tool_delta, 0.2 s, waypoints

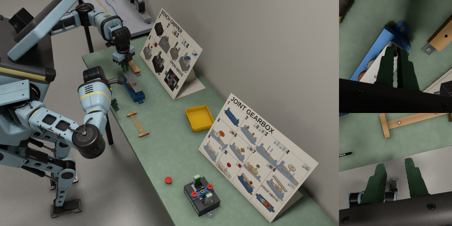R -250 1073 1031, 26 96 12, 45 -1 -89, 29. L -230 1100 1321, 0 100 1, 64 -1 77, 7. Base. Camera 1184, 0 74 68, 100 0 0

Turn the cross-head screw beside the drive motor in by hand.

L500500500500500500515 B500500500
